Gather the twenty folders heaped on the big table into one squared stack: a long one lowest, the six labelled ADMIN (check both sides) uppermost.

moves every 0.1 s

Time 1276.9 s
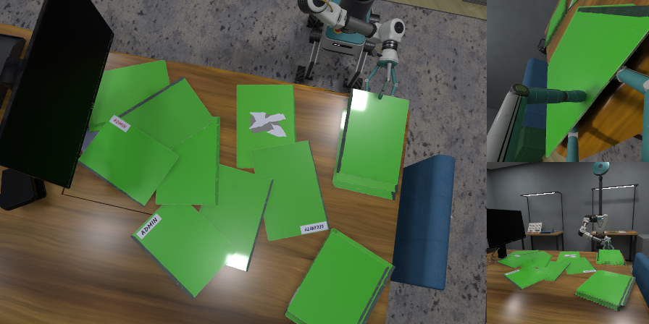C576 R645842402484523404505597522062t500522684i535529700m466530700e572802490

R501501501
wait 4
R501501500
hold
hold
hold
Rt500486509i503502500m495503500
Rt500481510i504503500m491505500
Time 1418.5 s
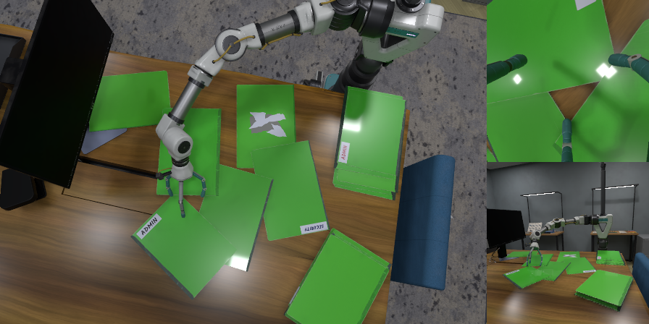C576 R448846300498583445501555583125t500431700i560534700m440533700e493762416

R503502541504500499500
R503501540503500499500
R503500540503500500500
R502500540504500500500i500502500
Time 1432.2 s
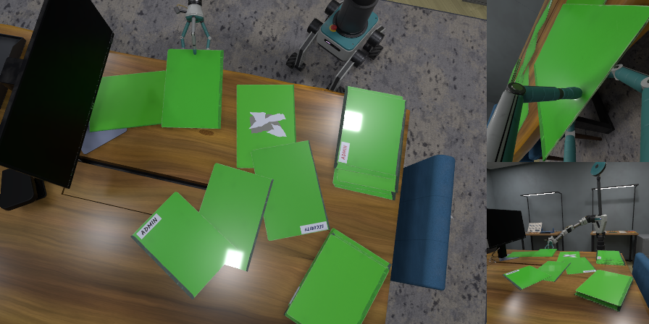C576 R451850459499529404500596529054t500516686i534524699m466525700e521800581

R502496501t500518488
R502487501t500517488
R503474500498502500500
R506460498496504500500e492484525
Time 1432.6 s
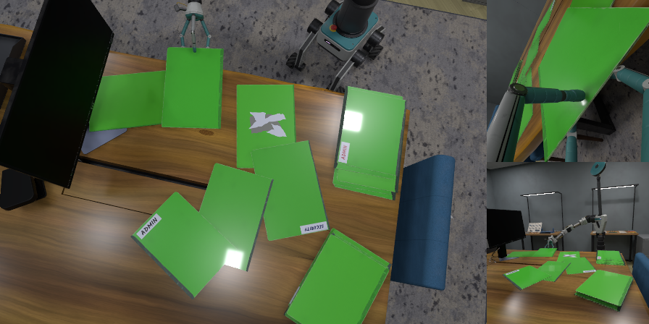C576 R451845459498528404500596528059t500521683i534527700m466528700e520798583

R514456491495508500500e496489534
R525459480495515500500
R536467471496521500500
R543468464497526500500
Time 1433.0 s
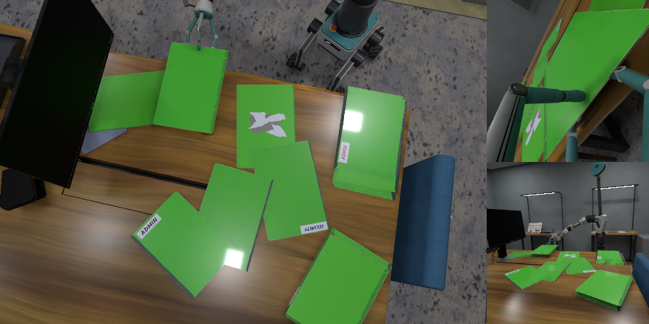C576 R458832452481524405505597523061t500521683i534529699m466529700e520797595

R548467461498530501500
R551467457498533501500
R552469455498536501500
R554474452498538501500
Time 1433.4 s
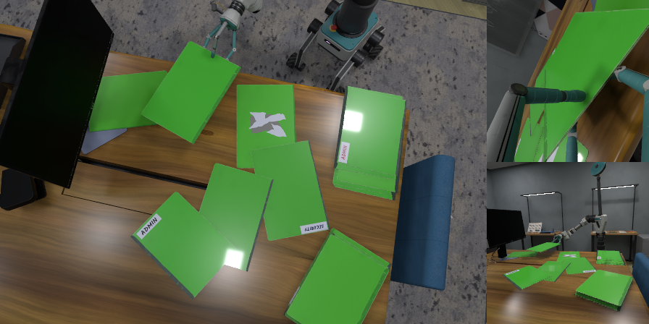C576 R472822437447523418512597519061t500521683i534529699m466529700e529814588

R556484449498540501500
R557497447498540501500
R557509446499540501500
R555514448499536502500
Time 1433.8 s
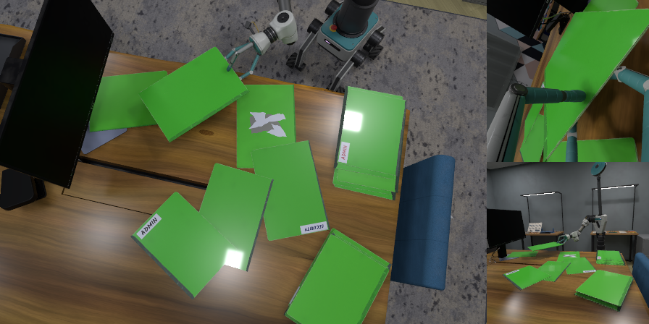C576 R487822423417523450520597511061t500521683i534529699m466529700e550826552

R548514456500530502500
R536510468500521502500
R521505483500512501500
hold
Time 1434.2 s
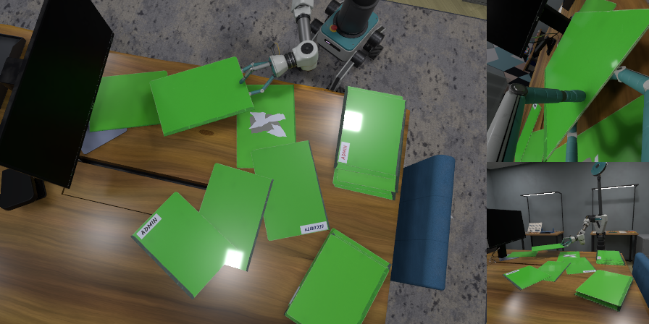C576 R498825414407522471521598506061t500521683i534529699m466529700e568821525

hold
R501500500500500501500
R502500500
hold
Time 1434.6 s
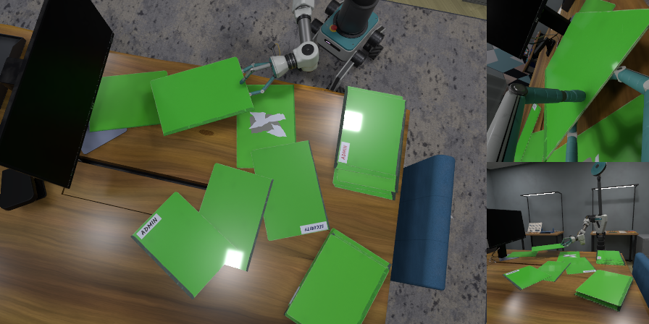C576 R498825414407521471520598506061t500521683i534529699m466529700e569820524

R502500500 B504501503
B511502511
B521504521
B530506530
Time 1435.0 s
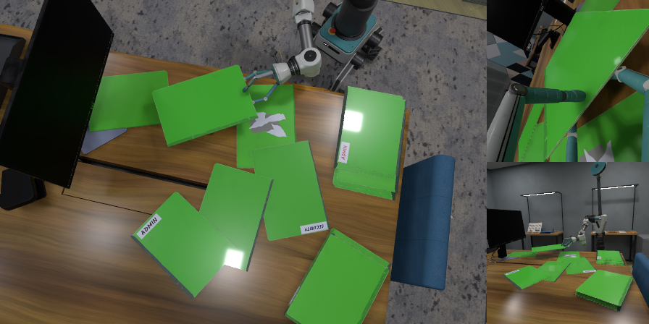C576 R501825401408521467520598507061t500521683i534529699m466529700e568820517

B539508539
B546509547
B552511553
B557512558
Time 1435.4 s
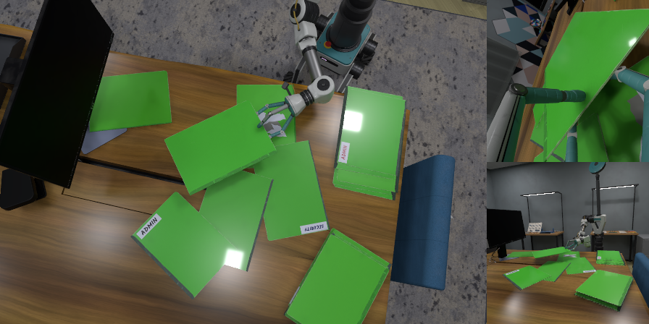C576 R518825361414521454519598510061t500521683i534529699m466529700e567820487

B561513563
B564514566
B566515568
R502500501499500501500 B566515568
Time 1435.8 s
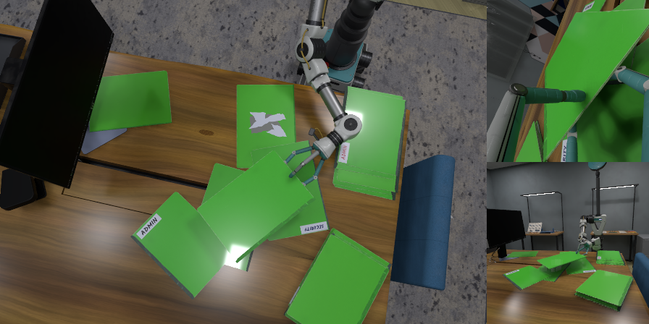C576 R549825311425521437516598514061t500521683i534529699m466529700e571820445

B565515566
B562514563
B558513560
B553511555
